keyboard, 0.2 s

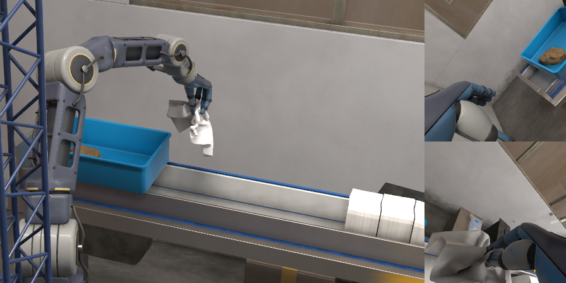R -2 670 1751, 3 100 4, 71 -5 71, 0, tips 13 34 106, 19 44 106, 4 38 106, -11 38 102. L -599 582 1696, 0 100 0, -28 0 -96, 81, tips 13 10 103, 18 -89 104, 3 -89 105, -11 -90 102. Camera 960, 2 40 92, 100 -6 0

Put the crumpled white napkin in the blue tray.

R> a46 r12 w12 q4
